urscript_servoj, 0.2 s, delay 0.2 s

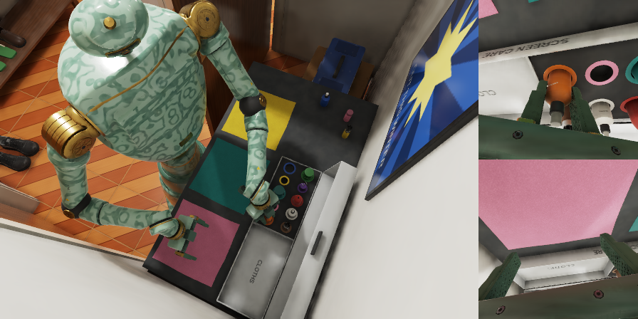R joints -3 31 -22 116 46 -83 33, 379 -219 92, 44 18 -88, -38 92 0, 110. L joints 42 3 -62 64 48 -83 69, 507 13 60, 32 -6 -94, 15 99 -1, 31. Torso joints 504. Base. Camera 635 -207 1299, -27 24 -93, 75 66 -5
servoj([-0.0555, 0.5463, -0.3812, 2.0318, 0.8048, -1.4482, 0.5790]) # right
rq_move(0) # right
servoj([0.7379, 0.0547, -1.0839, 1.1142, 0.8311, -1.4555, 1.1986]) # left
rq_move(183) # left
set_torso([0.504])
set_base([0.000, 0.000, 0.0000])

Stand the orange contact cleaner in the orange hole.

servoj([-0.0554, 0.5468, -0.3807, 2.0334, 0.8061, -1.4497, 0.5799]) # right
servoj([0.7450, 0.0542, -1.1098, 1.0882, 0.8301, -1.4187, 1.1953]) # left
rq_move(192) # left
